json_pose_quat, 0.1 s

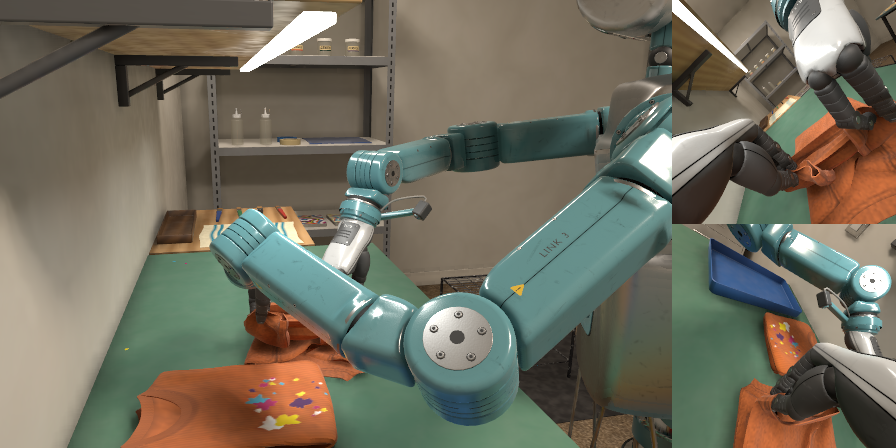R 470 184 88, -1 -7 -100, 19 98 -7, 0, tips 14 36 125, 21 49 125, 2 47 124. L 591 236 88, 19 -27 -94, -55 76 -34, 0, tips 15 -37 125, 22 -51 126, 5 -54 127. Base. Camera 147 879 414, 43 -87 -24, -90 -44 0
{"right": {"position": [0.470, 0.184, 0.088], "rotation": [0.003, -0.094, -0.995, 0.034], "gripper": 0.000, "thumb": [0.014, 0.036, 0.125], "index": [0.021, 0.049, 0.125], "middle": [0.002, 0.047, 0.124]}, "left": {"position": [0.591, 0.236, 0.088], "rotation": [0.051, -0.304, 0.937, -0.162], "gripper": 0.000, "thumb": [0.015, -0.037, 0.125], "index": [0.022, -0.051, 0.126], "middle": [0.005, -0.054, 0.127]}, "base": [0.000, 0.000, 0.000]}

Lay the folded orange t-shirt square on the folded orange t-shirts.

{"right": {"position": [0.469, 0.185, 0.081], "rotation": [0.003, -0.096, -0.995, 0.035], "thumb": [0.019, 0.069, 0.110], "index": [0.018, 0.027, 0.114], "middle": [0.005, 0.040, 0.120]}, "left": {"position": [0.590, 0.238, 0.081], "thumb": [0.019, -0.069, 0.110], "index": [0.018, -0.028, 0.115], "middle": [0.005, -0.040, 0.120]}}
